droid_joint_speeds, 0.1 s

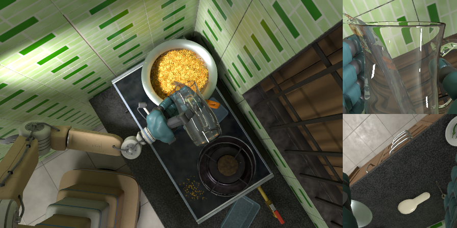R joints 55 16 61 18 -114 -81, 662 -241 270, 0 0 -100, 0 100 0, 156, tips 0 -96 181, 43 93 184, 14 93 184, -14 93 184, -43 93 184. L joints -14 35 101 -68 -45 -99, 490 630 267, 74 67 8, 18 -31 93, 93, tips 0 62 180, 43 -57 183, 14 -57 183, -14 -57 183, -43 -57 183. Torso joints 687. Camera 445 479 1369, -2 10 -100, 99 12 -1

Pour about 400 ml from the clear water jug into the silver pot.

[0.00, 0.00, 0.00, 0.00, 0.00, 0.00, 0.00, 0.000, 0.000, 0.000, 0.000, 0.000, 0.000, 0.000, 0.000, 0.000, 0.000, 0.000, 0.000, 0.000, 0.000, 0.000, -0.01, 0.02, 0.03, 0.06, -0.01, 0.01, 0.50, 0.000, 0.000, 0.000, 0.000, 0.000, 0.000, 0.000, 0.000, 0.000, 0.000, 0.000, 0.000, 0.000, 0.000, 0.000, 0.000]
